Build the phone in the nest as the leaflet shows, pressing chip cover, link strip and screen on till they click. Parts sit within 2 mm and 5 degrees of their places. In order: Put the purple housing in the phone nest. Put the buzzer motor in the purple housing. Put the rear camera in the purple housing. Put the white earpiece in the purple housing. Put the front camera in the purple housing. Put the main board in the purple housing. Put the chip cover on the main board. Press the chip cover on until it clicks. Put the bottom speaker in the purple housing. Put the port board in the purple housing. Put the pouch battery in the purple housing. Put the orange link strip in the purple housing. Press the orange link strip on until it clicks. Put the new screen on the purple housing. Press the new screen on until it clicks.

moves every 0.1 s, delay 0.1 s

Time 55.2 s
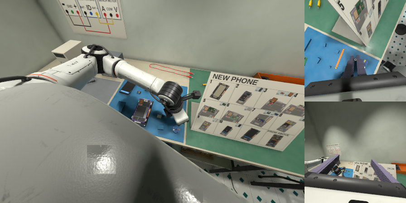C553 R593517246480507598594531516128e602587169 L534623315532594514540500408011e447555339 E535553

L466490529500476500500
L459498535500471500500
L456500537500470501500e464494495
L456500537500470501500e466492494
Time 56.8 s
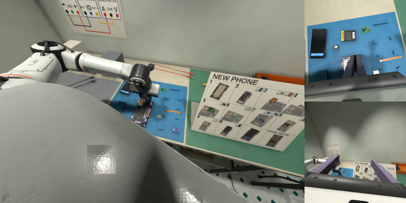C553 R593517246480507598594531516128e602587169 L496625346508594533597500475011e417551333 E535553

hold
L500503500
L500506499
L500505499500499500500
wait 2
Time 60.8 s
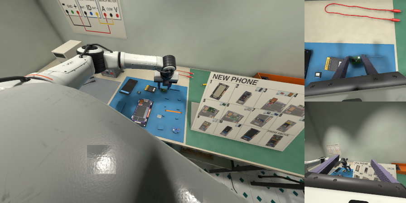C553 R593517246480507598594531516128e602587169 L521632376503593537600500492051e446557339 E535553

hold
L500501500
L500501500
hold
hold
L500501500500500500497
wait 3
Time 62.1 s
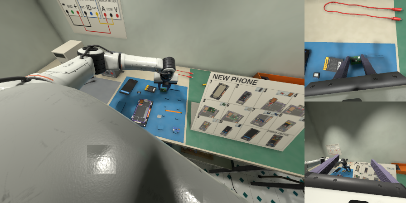C553 R593517246480507598594531516128e602587169 L521633376503593538600500492043e446558339 E535553

L500501500500500500497
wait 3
L500496500
L500486500
L496475496500501500500
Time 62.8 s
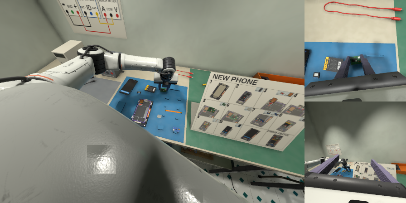C553 R593517246480507598594531516128e602587168 L521631375503593538600500492041e446557339 E535553

L489470487500502500500
L480476476500503500500
L470489465500505500500e464492496
L464499457499506500500e461493493
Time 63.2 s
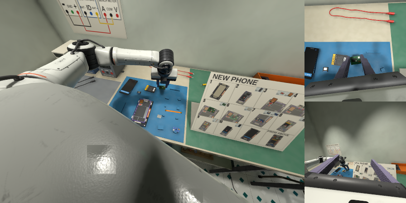C553 R593517246480507598594531517128e602587169 L513621365505592538599500487041e434552339 E535553

L463501455499506501500
L464501456499506501500
L466502459499506501500
L474505468499504500500
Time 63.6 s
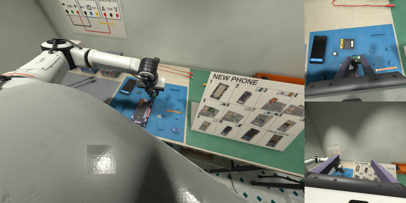C553 R593517246480507598594531517128e602587169 L499621349508592537598500479041e418550334 E535553

L485510481499502500500
L493511491
L497506497500500501500
hold
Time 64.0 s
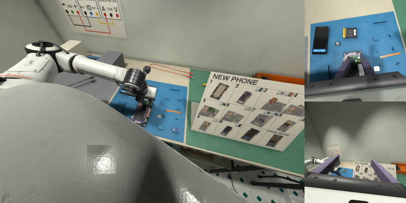C553 R593517246480507598594531516128e602587168 L493624341509593537597500476041e414551332 E535553

hold
hold
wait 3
L501502500
L501504500499501500500
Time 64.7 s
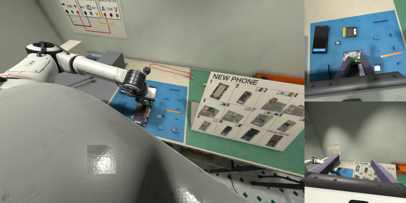C553 R593517246480507598594531516128e602587169 L493625341509593537597500476041e414551332 E535553

L500505500
L499504500
L500502500
hold
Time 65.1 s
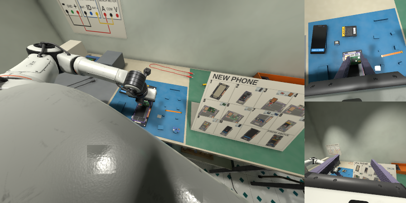C553 R593517246480507598594531516128e602587168 L493626341509593536597500475041e414552332 E535553

hold
hold
hold
L500500500500500500506
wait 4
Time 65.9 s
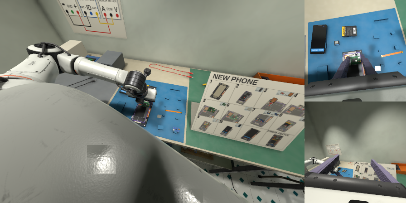C553 R593517246480507598594531516128e602587169 L493626341509593536597500475047e414552332 E535553

hold
L500495500
L501486499499502501500
L505484496498510501500
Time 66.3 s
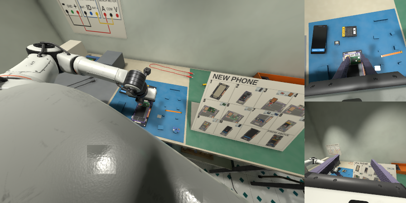C553 R593517246480507598594531516128e602587169 L493624341509593535597500474047e414551332 E535553

L510491490495521502500
L514498486494530503500e497493500
L515501485493534504500e502494502
L514502485494535505500e507496504
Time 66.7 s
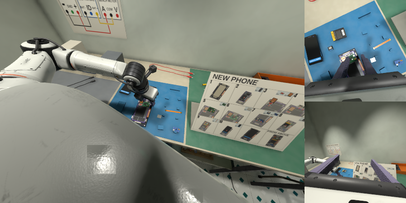C553 R593517246480507598594531516128e602587169 L499622336517596522578501438047e414548332 E535553

L514502484494536506500e513496507
L514501484495536507500e518498509
L513501485496535507500
L512502485497535507500
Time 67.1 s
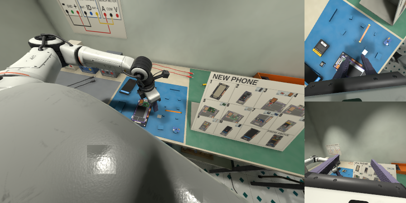C553 R593517246481507598594531516128e602587169 L505622329514599506535501406047e421547336 E535553

L511502486498536508500
L511502487499534508500
L510502489500531507500
L508504491501525506500
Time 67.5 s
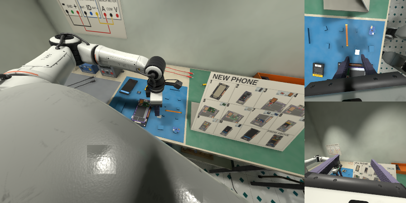C553 R593517246481507598594531516128e602587169 L510623323502600499480500402047e434548339 E535553

L505509495501516504500
L503509497501508501500
L501504499500503500500
hold
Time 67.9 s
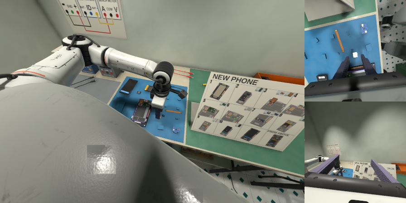C553 R593517246480507598594531516128e602587169 L511626322500600500468500405047e439549340 E535553

L500500500
hold
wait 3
L500504500500500500482
L500509500
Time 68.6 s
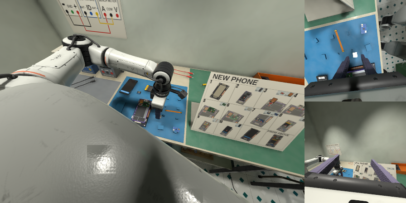C553 R593517246480507598594531516128e602587169 L511627322500600500469500405047e439550340 E535553

L500511500
L499511501
L499510501
L499509500
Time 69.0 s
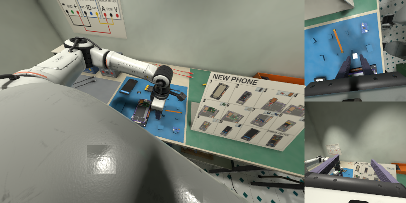C553 R593517246480507598594531516128e602587169 L511631322500600500469500405029e439552339 E535553

L500509500e501500500
L501508500
hold
L500501499
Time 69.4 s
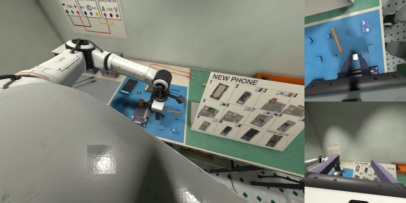C553 R593517246480507598594531516128e602587169 L511635322500600500469500405029e439552339 E535553

hold
hold
hold
L500501500500500500497
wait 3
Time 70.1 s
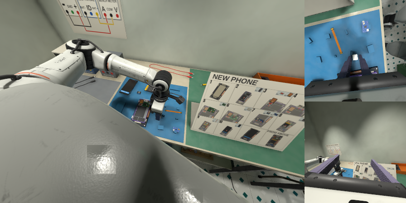C553 R593517246480507598594531516128e602587169 L511635322500600500469500405028e439552339 E535553

L500501500500500500497
hold
L500501500500500500497
hold
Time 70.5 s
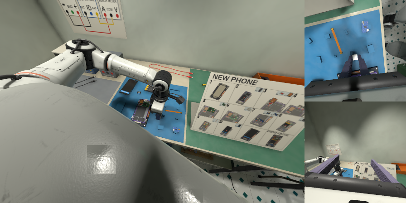C553 R593517246480507598594531516128e602587169 L511635322500600500469500405020e439552339 E535553

L500501500500500500497
hold
hold
hold
L500496501
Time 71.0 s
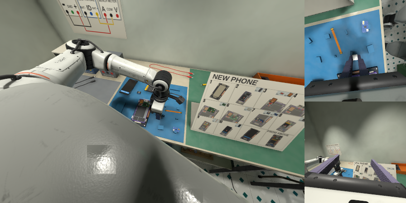C553 R593517246480507598594531516128e602587169 L511635322500600500469500405019e439552339 E535553

L500487501
L497477503500499500500
L490471509
L480475518500498500500
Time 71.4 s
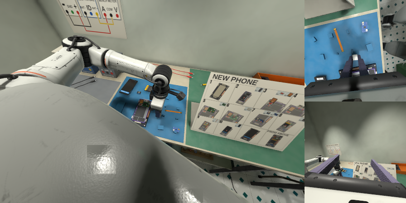C553 R593517246480507598594531516128e602587169 L509626324500600500470500405019e436548340 E535553

L469488529500497500500
L464498533500497500500
L465502532500497501500
L474506524500497501500
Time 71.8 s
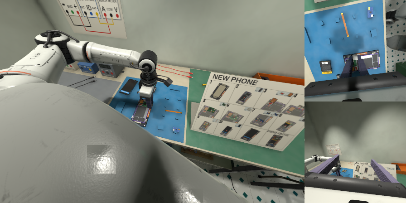C553 R593517246480507598594531516128e602587169 L495623337500600500474500403019e420545335 E535553

L486511513
L495511505
L499506501
hold
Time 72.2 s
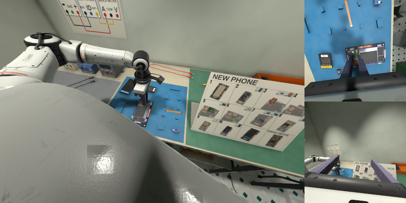C553 R593517246480507598594531516128e602587169 L491627340500600500475500403019e417546334 E535553

hold
hold
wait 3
L500503500
L500506500499500499500
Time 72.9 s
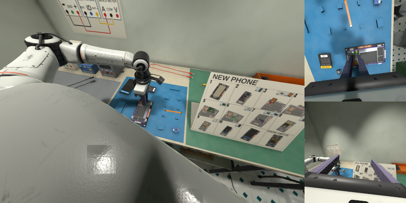C553 R593517246480507598594531516128e602587169 L491628340500600500475500403019e417546334 E535553

hold
hold
L500500500
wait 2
L500500500500500500506
hold
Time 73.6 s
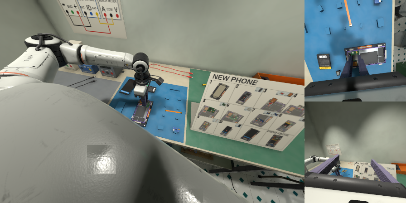C553 R593517246480507598594531516128e602587169 L491628340501600499475499403019e417547334 E535553

hold
hold
L500498500
L500495500
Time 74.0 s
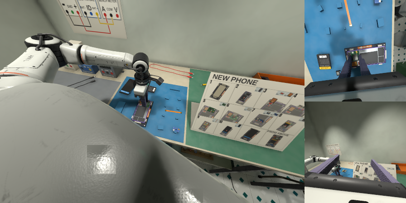C553 R593517246480507598594531516128e602587169 L491628340501600499475499403025e417547334 E535553

L500494500
hold
hold
hold
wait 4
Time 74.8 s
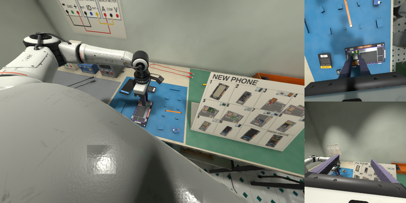C553 R593517246480507598594531516128e602587169 L491627340501600499475499403025e416546334 E535553

L500500500500500500475
hold
hold
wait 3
L501502500
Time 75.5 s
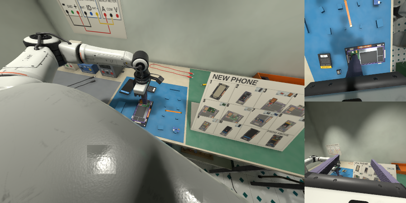C553 R593517246480507598594531516128e602587169 L491627340501600499475500403000e416546334 E535553

L502505499
L502508499
L501508499
L500507500
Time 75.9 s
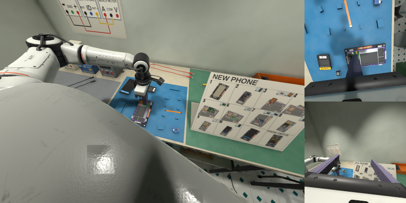C553 R593517246480507598594531516128e602587169 L491628340501600500475500403000e417547334 E535553

L500510500
L500511500
hold
hold
hold
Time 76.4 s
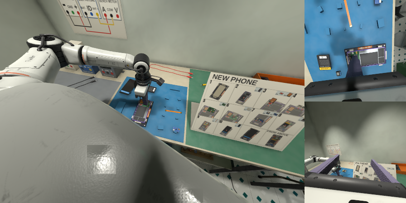C553 R593518246480507598594531516128e602587169 L491629340501600500475500403000e418547335 E535553

L500507500
L500501500
L500495500
L500489500
L500487500e498493500
